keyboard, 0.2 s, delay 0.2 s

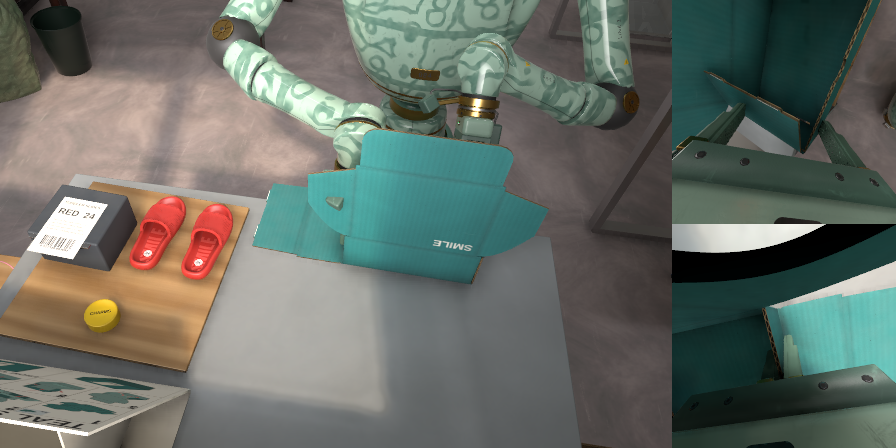R 51 741 589, -4 97 -22, -99 0 16, 3. L 246 661 645, -9 83 -55, 13 56 82, 102. Base. Camera 1557, 3 77 64, 100 -4 0

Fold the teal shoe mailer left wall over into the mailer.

R> x3 L> a13 f17 i5 l1 x7
